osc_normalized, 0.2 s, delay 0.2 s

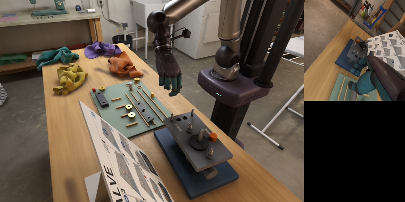R 468 123 130, 0 0 -100, 15 99 0, 23, tips 15 28 124, 24 66 125, 6 66 125, -10 40 66, -21 39 60. Base. Camera 793 585 492, -38 -71 -59, -89 46 1

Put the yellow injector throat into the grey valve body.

[-0.001, -0.267, -0.072, -0.004, 0.000, -0.146, 0.52, 0.000, 0.000, 0.000, 0.000, 0.000, 0.000, 0.000, 0.000, 0.000, 0.000, 0.000, 0.000, 0.000, 0.000, 0.000, 0.000, 0.000, 0.000]
